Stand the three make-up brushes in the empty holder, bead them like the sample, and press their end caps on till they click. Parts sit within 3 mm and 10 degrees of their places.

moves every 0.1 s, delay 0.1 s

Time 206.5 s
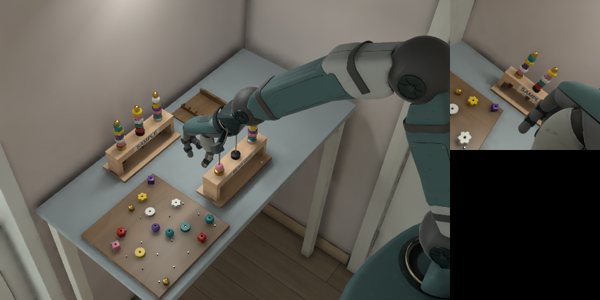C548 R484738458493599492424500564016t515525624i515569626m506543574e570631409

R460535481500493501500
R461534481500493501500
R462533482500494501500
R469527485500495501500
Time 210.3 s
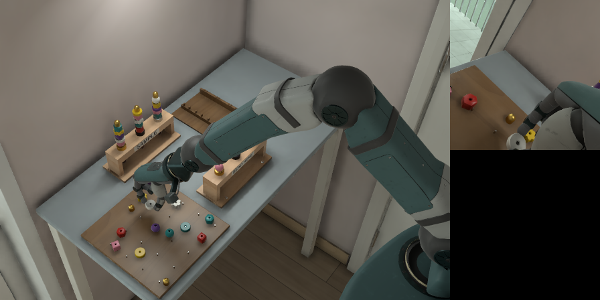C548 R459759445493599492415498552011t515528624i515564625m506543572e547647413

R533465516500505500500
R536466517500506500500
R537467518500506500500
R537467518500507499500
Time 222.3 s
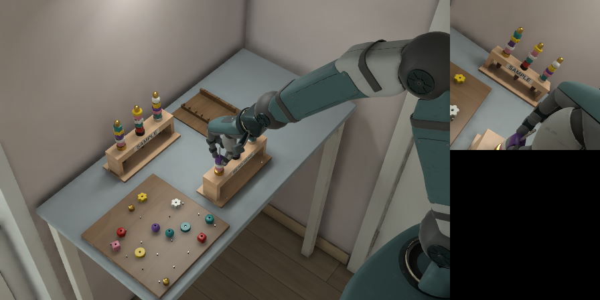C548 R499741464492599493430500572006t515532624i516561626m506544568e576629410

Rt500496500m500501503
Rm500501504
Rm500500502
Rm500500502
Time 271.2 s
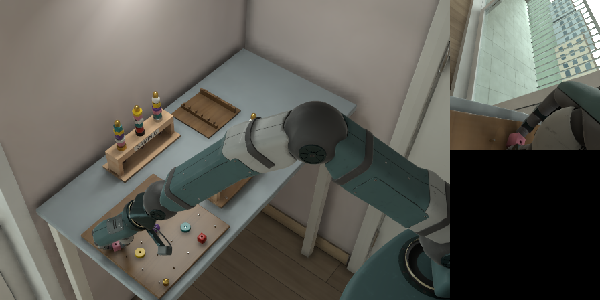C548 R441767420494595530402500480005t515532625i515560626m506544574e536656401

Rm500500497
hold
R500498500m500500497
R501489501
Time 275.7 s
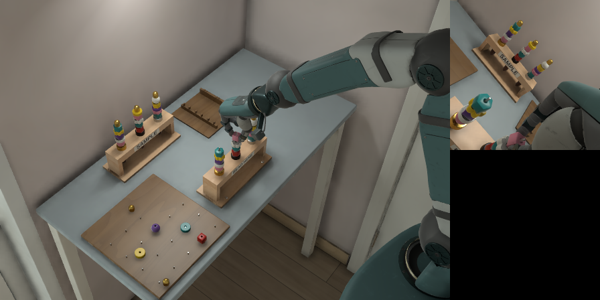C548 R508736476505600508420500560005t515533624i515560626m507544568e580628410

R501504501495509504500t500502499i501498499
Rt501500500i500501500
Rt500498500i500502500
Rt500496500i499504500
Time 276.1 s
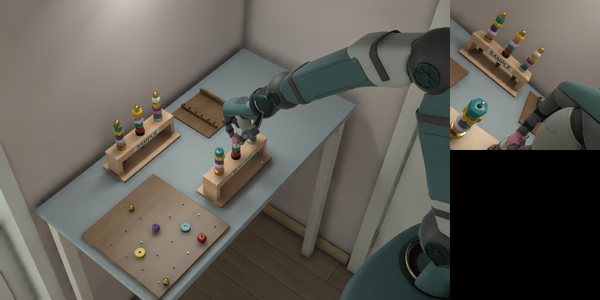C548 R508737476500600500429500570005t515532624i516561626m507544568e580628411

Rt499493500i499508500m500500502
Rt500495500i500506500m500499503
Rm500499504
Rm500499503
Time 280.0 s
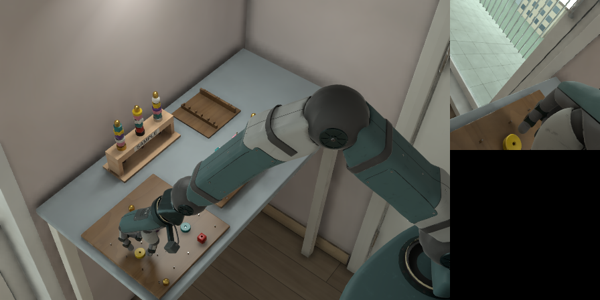C548 R455766417497600495404498528016t515525624i516568626m507543574e543648402

hold
hold
Rt500505500i500494500
hold
Rt500506500i500493500
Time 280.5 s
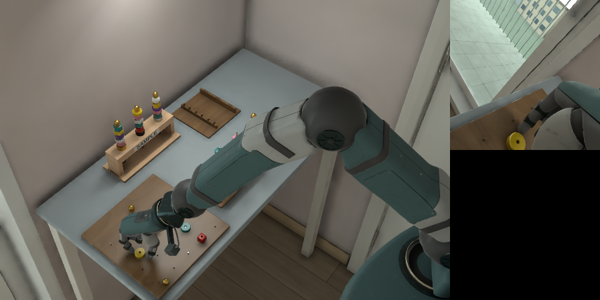C548 R455767416497600495404498528013t515526625i516566626m507543574e542649402

Rt500505500i500493500
Rt500502500i500496499
Rt500501499m500500499
hold
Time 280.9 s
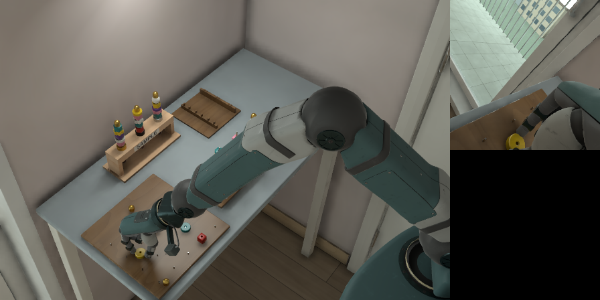C548 R455767416497600495404498528010t515528625i515563626m507543574e542649402

Ri500498499
hold
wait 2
R501491501
R503481503
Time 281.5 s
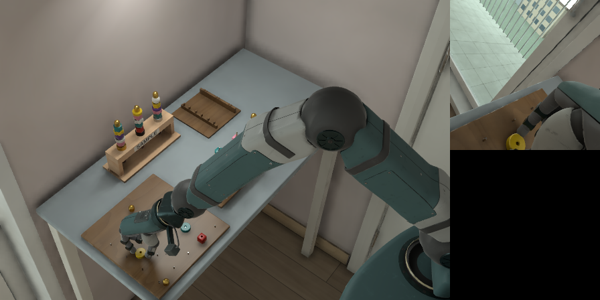C548 R455767416497600495404498528011t515527624i515563626m507543573e542649402

R510472512500502500500
R519469521500505500500
R525470529500507500500
R529472532500508500500
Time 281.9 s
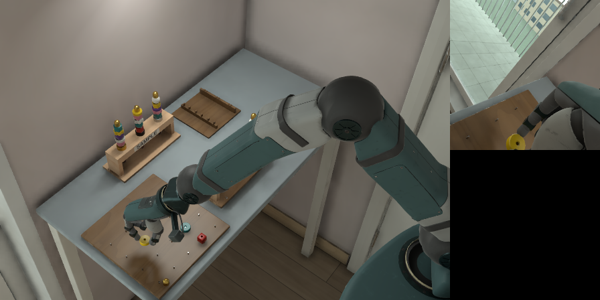C548 R459758421497600496405498531011t515527624i515563626m507543573e549642403

R530473534500508500500
R531473535500509500500
R531474536500509499500
R531474536500509499500
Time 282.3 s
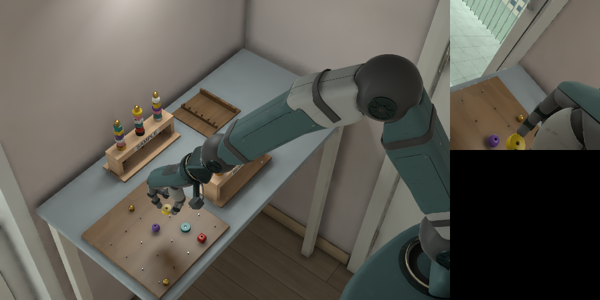C548 R471746434495600496410498542011t515527624i515563626m507543573e561634405

R531474536500509499500
R531473536500509500500
R531473536501509500500
R532474536500510499500
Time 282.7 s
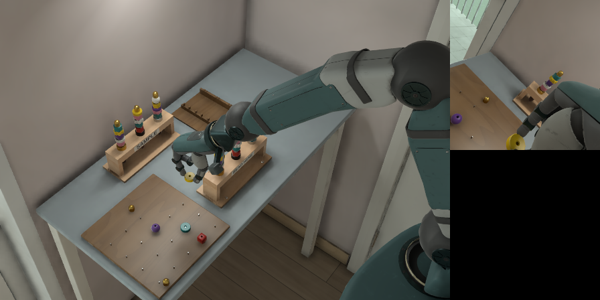C548 R483735448495600496416498554011t515527624i515563626m507543573e573629405

R532477537500510499500
R533480538500510500500
R534485539501511500500
R534490538500511500500
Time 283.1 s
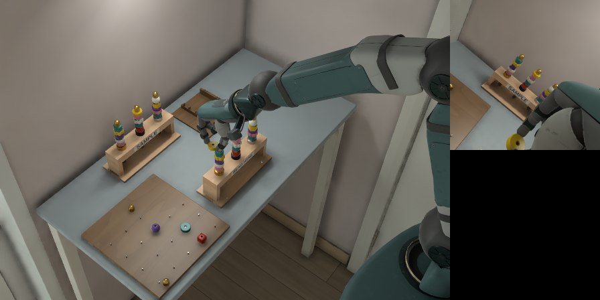C548 R496725463495600497425498566011t515527624i515563626m507543573e583626404

R528494532500509499500
R521497524500506499500
R512498514
R505499506501501500500
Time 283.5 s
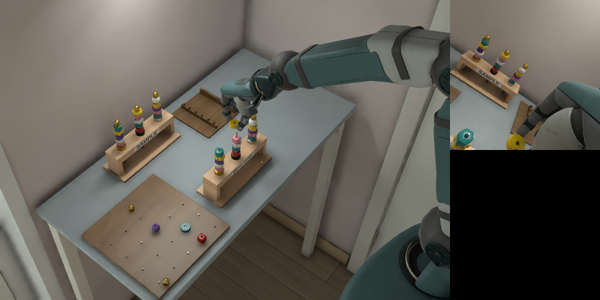C548 R507722475495600497434499575011t515527624i515563626m507543573e586625405

hold
hold
R500512500
R499522499
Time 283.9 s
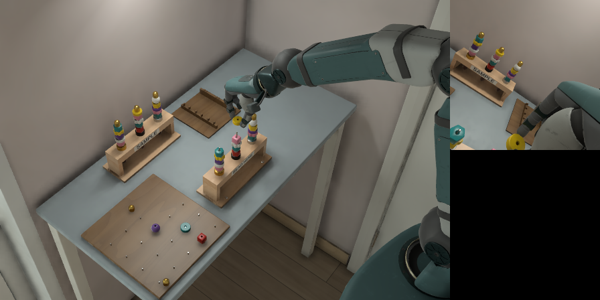C548 R508722477495600498434498575011t515527624i515563626m507543573e587625405

R499521499
R500512499
R501508499
R500508500500500500500
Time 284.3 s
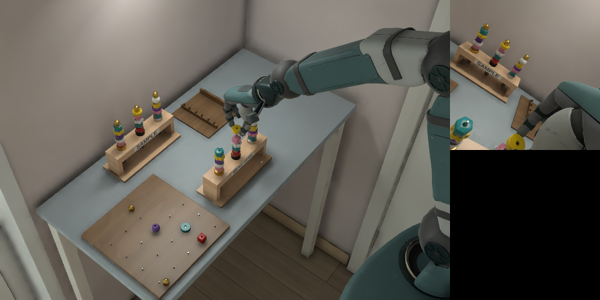C548 R508729476495600498434498575011t515527624i515563626m507543573e584626408

R499509500
R500510500m500500499
R500507500t500501500i500499500
Rt500499500i500501500m500500501
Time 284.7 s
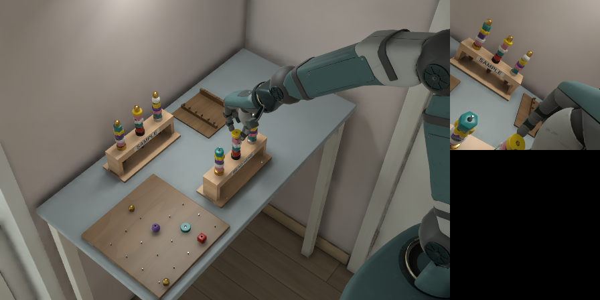C548 R508733476495600498434498575011t515527624i515563626m507543573e582627409

Rt500497500i500503500m500500501
Rt500495500i500505500
Rt500496500
Rt501500500i500504500
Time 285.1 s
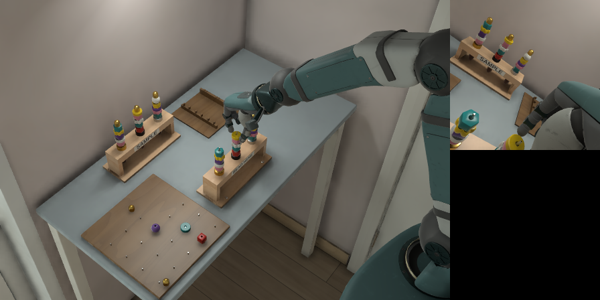C548 R508734476495600498434498575014t515525624i515564626m507543573e582627410

Rt500502500
Rm500500501
hold
hold
R499491499
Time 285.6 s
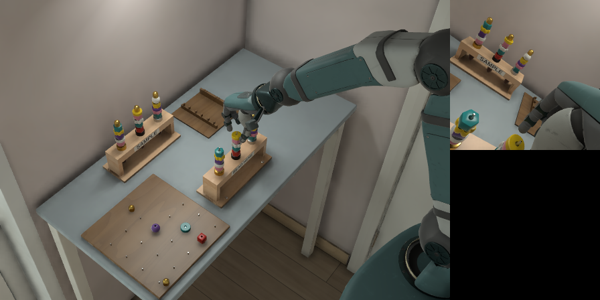C548 R508734476495600498434498575017t515525624i515569626m507543574e582627410

R496482498500499500500t500504500i500496500
R485480493500497500500t500502500i500497500m500500499
R472484487500494500500t500504500i500496500m499500500
R461493482499492500500t500502500i500497499m500500499
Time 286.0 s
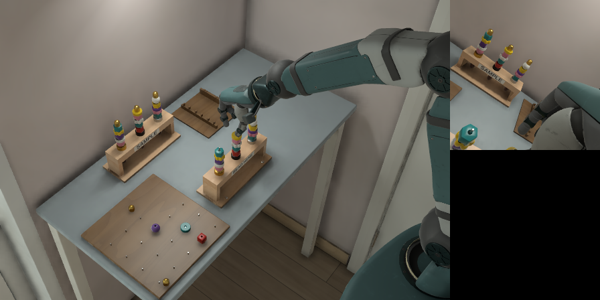C548 R504727474495600498432498573013t515527624i515566626m507543574e583626408

R455501479499492500500t500500499i500498500m500500501
R455513479499492500500t500501500
R458523480499492500500
R460530480500493501500
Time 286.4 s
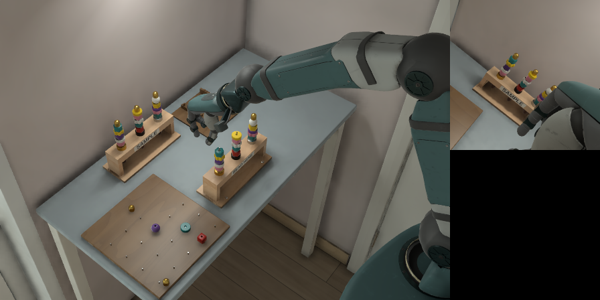C548 R487730467496600496424500565010t515528624i515564626m507543574e575629409

R460531480500493501500i500500499
R460531480499494501500
R460531481499494501500i500501500
R461531481499494501500
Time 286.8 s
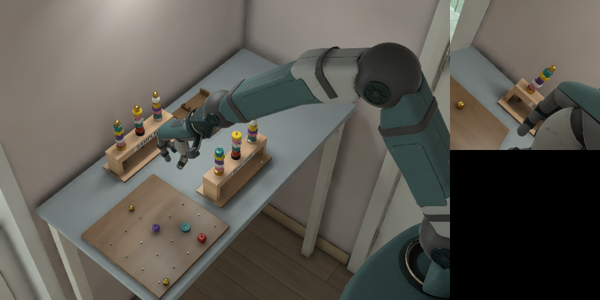C548 R470742459496600494418500557009t515529624i516564625m507543575e562636413

R461530481500494501500
R462530481500495501500
R464529482499495500500
R470523486
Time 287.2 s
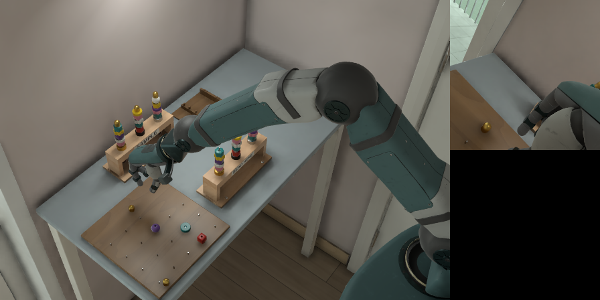C548 R455755451496600494414500550010t515529624i516565626m507543575e548647414

R478517489500498501500
R489508494
R496502497500499501500
R500500499
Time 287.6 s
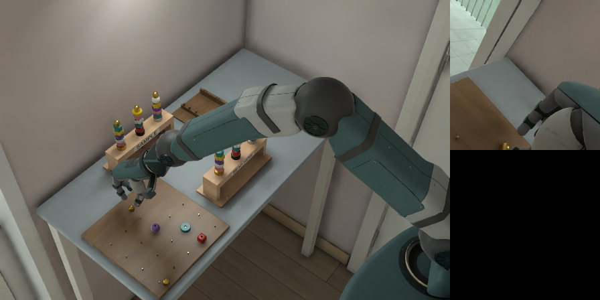C548 R447761448496600493412500548010t515529624i516565626m507543575e541655414

R501500500500500500500
hold
hold
R500507500
R499513499
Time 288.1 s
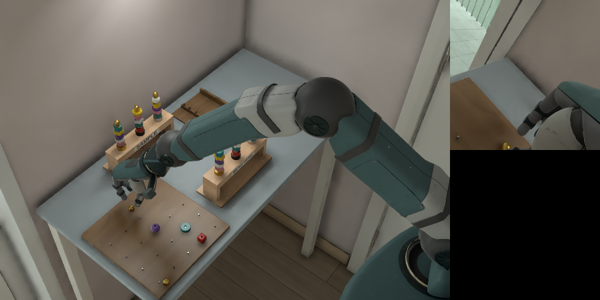C548 R447761447496600493412500548010t515529624i516565626m507543575e541655414

R499516499
R499513499
R500509499
hold
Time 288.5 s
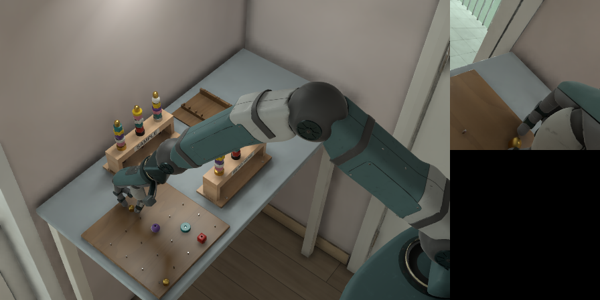C548 R447767447496600493412500547010t515529624i516565626m507543575e538658415

hold
Rt500505500i500495500
hold
Rt500505500i500494500
Rt500505500i501494500
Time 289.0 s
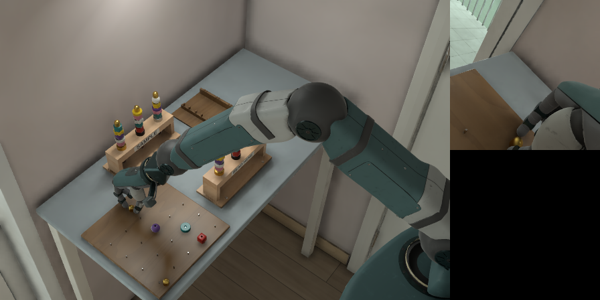C548 R446767447496600493412500547006t515532624i515562626m507543575e538658415

Ri501493500
R501501500t500502499i501495498m500500499
Rt500505498i501493497m500500497
hold
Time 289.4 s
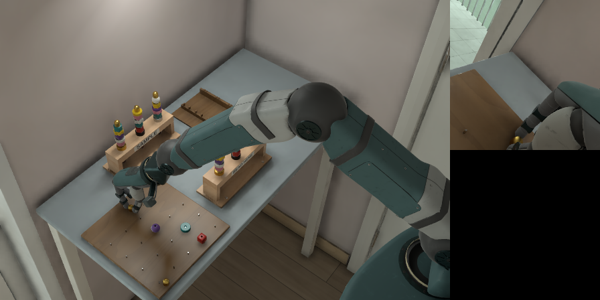C548 R447767447496600493412500547002t515534625i516559627m507543575e538658415

Rt501509498i501493498m500500497
Rt501508499m500500497
hold
R500499500m500500497
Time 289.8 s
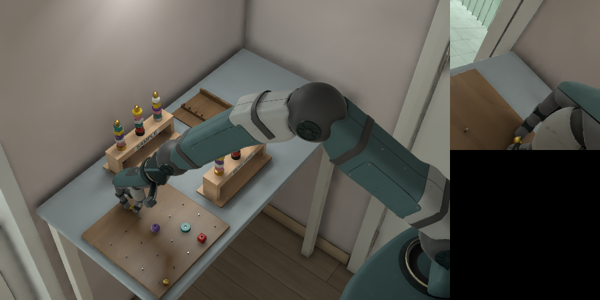C548 R447767447496600493412500547002t515534625i516558626m507543571e538658415

R501491501
R503482502m500500497
R513473504500501500500
R524468507500503500500
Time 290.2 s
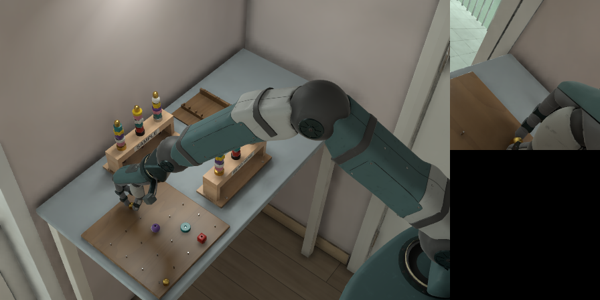C548 R447764447496600493412500548002t515534625i516558626m507544568e540656415

R533467510500504500500
R538469512500505500500
R541471514500505499500
R541472514500505499500
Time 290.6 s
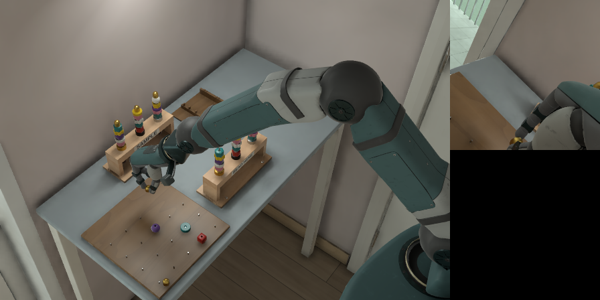C548 R459751451495600493415499552002t515534625i516558626m507544567e551644413

R541472514500506499500
R541471514500506500500
R541471513500506499500
R541471514500507499500
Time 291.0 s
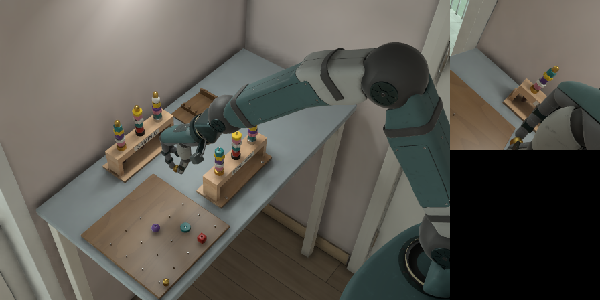C548 R476739456495600494419499559002t515534625i516558626m507544567e565634410

R541472514500507499500
R539473513500507499500
R532478511500506499500
R523484509500504499500
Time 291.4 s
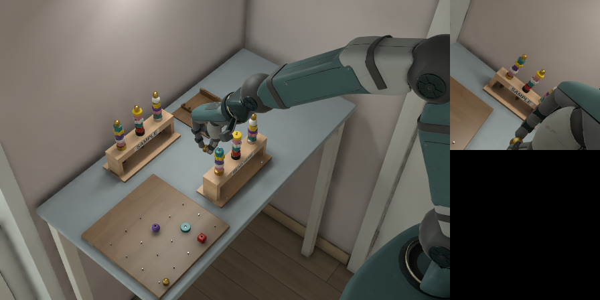C548 R491729461494600494424499565002t515534625i516558626m507544567e580627405

R512492506500502499500
hold
R501500501
hold
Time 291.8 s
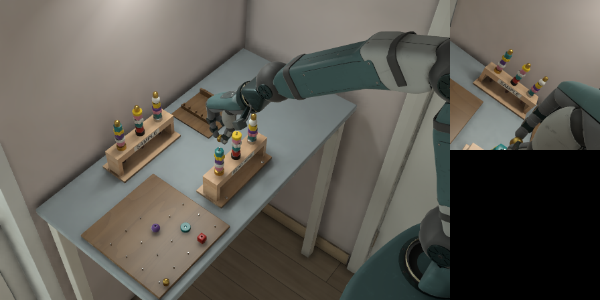C548 R499723464495600494428500569002t515534625i516558626m507544567e585625403

R500502501
R499510501
R498517500
R499517499
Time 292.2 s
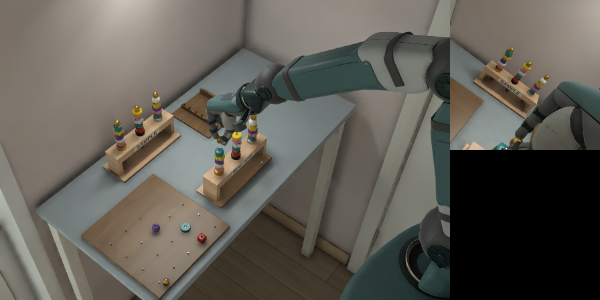C548 R499726464495600494428500569002t515534625i516558626m507544567e584625404

R500511500
R500508500
R500507500t501506498i500496499
Rt500502500i500499500
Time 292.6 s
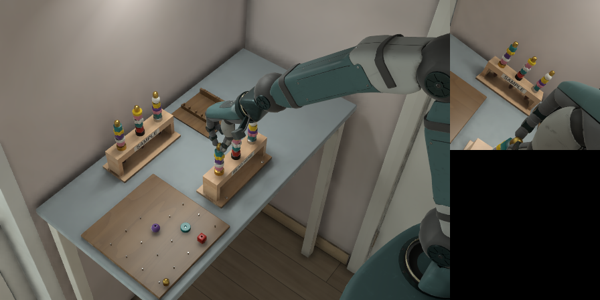C548 R498730464495600494428500569002t515534625i516558626m507544567e581626406

R500501500t500499500i500501500
Rt500496500i500503500
Rt500495500i500505500
Rt500494499i500506499m500500502
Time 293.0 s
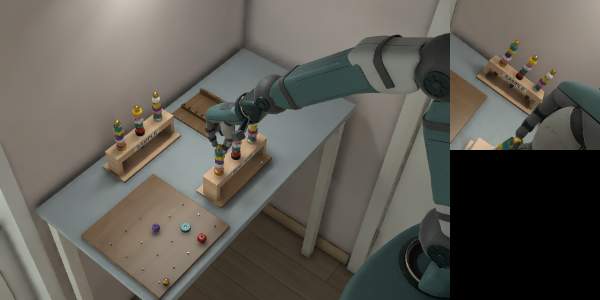C548 R498731464495600494428500569005t515532625i516561626m507544567e581627406

Rt500497499i500503499m500500505
Rt500500499
Rm499500505
Rm499500502
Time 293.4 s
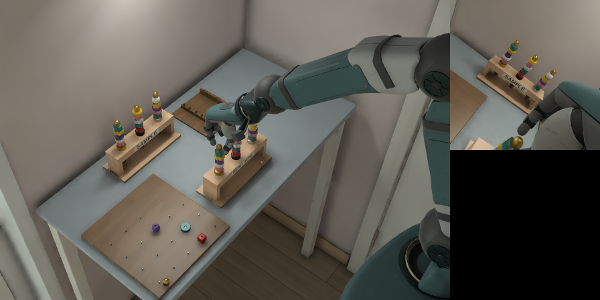C548 R498731464495600494428500569011t515529624i516565625m507543571e581627406

Ri499499500m500500502
Rm500500502
hold
R500499500
R500492500
R500486500
